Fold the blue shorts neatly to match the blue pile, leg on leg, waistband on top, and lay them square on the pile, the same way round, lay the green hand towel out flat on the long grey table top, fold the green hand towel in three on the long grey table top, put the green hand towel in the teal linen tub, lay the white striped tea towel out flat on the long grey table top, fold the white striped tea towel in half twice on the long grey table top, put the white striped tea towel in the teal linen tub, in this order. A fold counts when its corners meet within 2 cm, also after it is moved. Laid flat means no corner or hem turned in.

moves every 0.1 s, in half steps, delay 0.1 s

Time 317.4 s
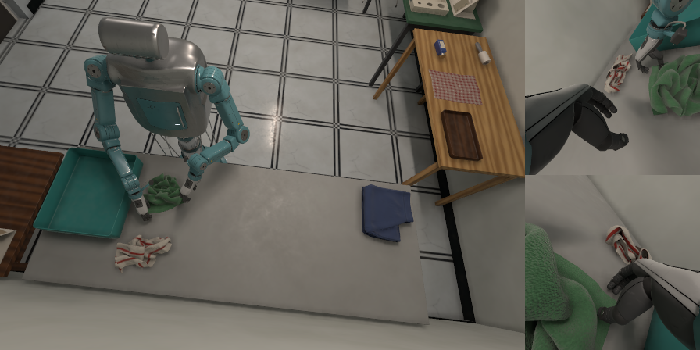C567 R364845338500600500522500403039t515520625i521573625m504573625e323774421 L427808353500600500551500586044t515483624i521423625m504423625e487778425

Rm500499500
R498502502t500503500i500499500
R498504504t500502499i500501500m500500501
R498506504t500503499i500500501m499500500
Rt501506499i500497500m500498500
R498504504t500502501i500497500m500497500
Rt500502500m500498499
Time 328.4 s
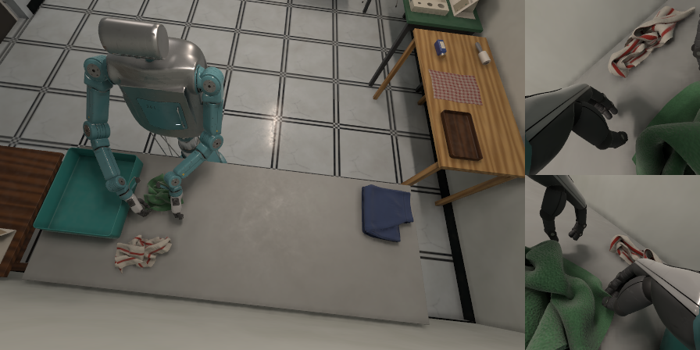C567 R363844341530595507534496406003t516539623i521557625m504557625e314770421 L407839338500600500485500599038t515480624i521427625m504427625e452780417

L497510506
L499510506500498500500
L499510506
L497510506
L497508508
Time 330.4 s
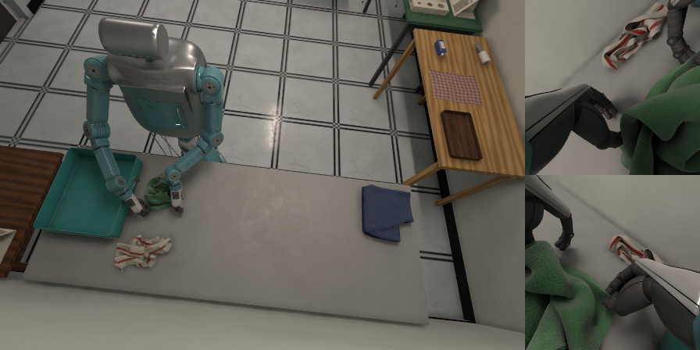C567 R363844341531595507534496406003t516539623i521557625m504557625e314770421 L405844348500600500484500599037t515479624i521427625m504427625e452783424

L499500512
L499500508
hold
hold
L500502500
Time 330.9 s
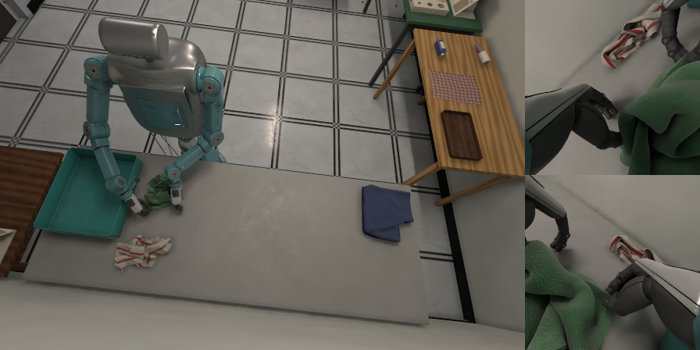C567 R363844341531595507534496406003t516539623i521557625m504557625e314770421 L404844350500600500484500599037t515479624i521427625m504427625e453783426

L500504500
L500506500
L500508498
L500508498t500501500
L500508500
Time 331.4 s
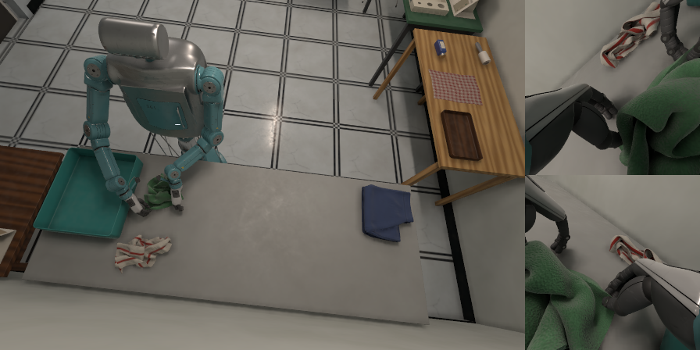C567 R363844341531595507534496406003t516539623i521557625m504557625e314770421 L404845350500600500484500599038t515480624i521427625m504427625e452783425

L502510502
L500500500
hold
Lt501500501
hold
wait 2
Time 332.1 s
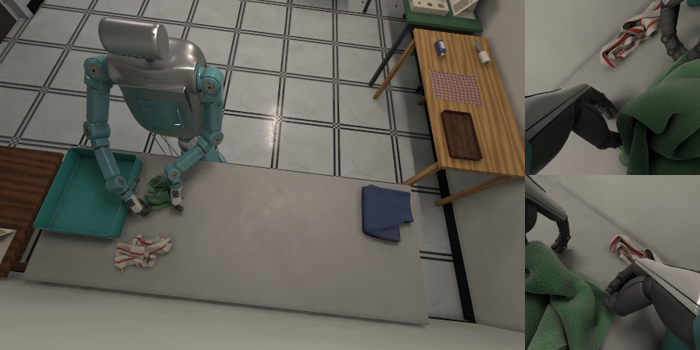C567 R363844341531595507534496406003t516539623i521557625m504557625e314770421 L404845350500600500484500599038t515480625i521427625m504427625e452783425

L502502502t501499500i500501500m500501500
L502504504t501498500
L500504504i500499500m500499500
Lt500494499i500502500m500501500
L500504504t500498499i500501500
L500504504m500500501
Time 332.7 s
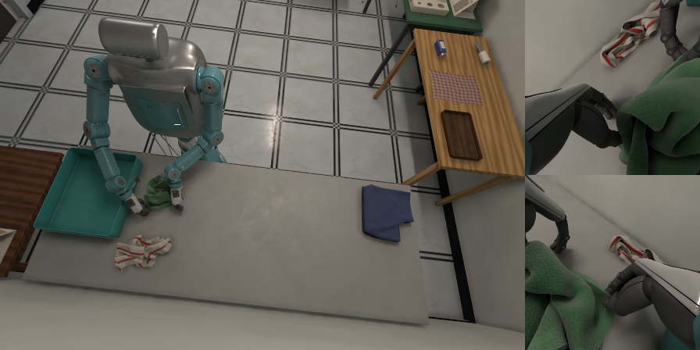C567 R363844341531595507534496406003t516539623i521557625m504557625e314770421 L404845351500600500484500599036t515478625i521427625m504427625e452783426

L500504504t501495499i500502500m500501500
Lt500499501i500503500m500503500
L500504504t500499501i500502500m500501500
Lt500502501m500501500
L500504504t500501500i500501500m500502500
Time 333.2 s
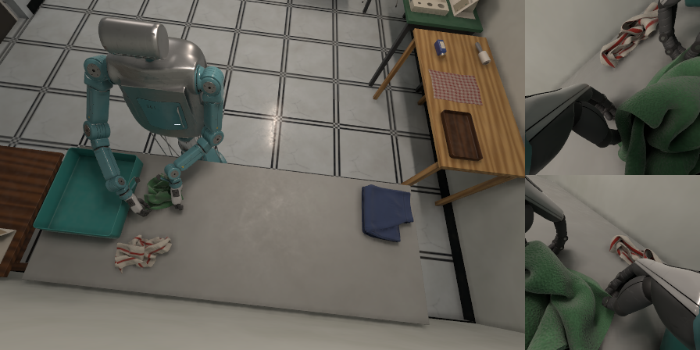C567 R363844341531595507534496406003t516539623i521557625m504557625e314770421 L404845351500600500484500599028t515474624i521431625m504430625e452784426

L500504504t500497500i500502500
L501504506t500501500i500501500m500501500
L501504506t500501500i500502500m500502500
Lt500498500i500502500
L500504504t500502501i501500500m500501500
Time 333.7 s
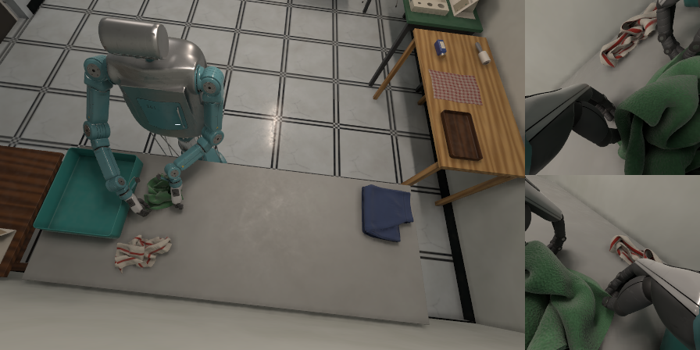C567 R363844341531595507534496406003t516539623i521557625m504557625e314770421 L404845352500600500484500599024t515472624i521433625m504432625e452784427

L501504506t500498501i500504500m500505500
Lt500498500i500504500
L501504506t500497500i500504500m500505500
Lt500499500i500501500m500501500
L500504504t500496499i500503499m500501499
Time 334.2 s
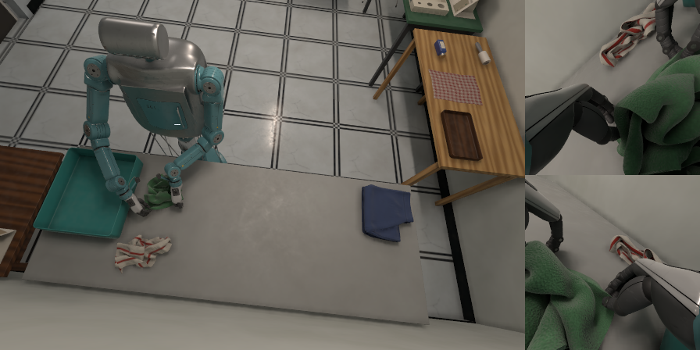C567 R363844341531595507534496406003t516539623i521557625m504557625e314770421 L404845353500600500484500599015t515468624i521437625m504438625e453784427

L500504504t500499500i500503500m500502500
Li500501500m500501500
L500504504t500503501i500499501
Lt500502501i500499500
Lt500498499i500503499m500502499
